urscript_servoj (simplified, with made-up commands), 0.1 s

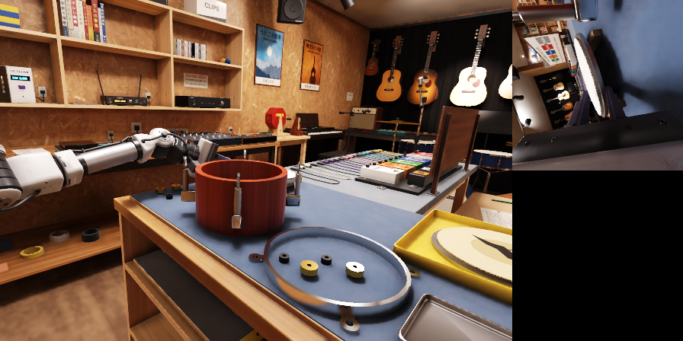R joints -51 66 57 52 -96 -43 -43, 1015 249 62, 86 -35 -38, -36 11 -93, 29. Torso joints 585. Base. Camera 481 -368 263, 70 67 -24, 70 -71 5
servoj([-0.8968, 1.1522, 0.9996, 0.9158, -1.6726, -0.7552, -0.7523])
rq_move(187)
set_torso([0.585])
set_base([0.000, 0.000, 0.0000])

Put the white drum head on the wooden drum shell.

servoj([-0.8956, 1.0871, 0.9133, 0.9374, -1.7441, -0.7142, -0.6516])
rq_move(213)
set_base([0.000, 0.000, 0.0002])
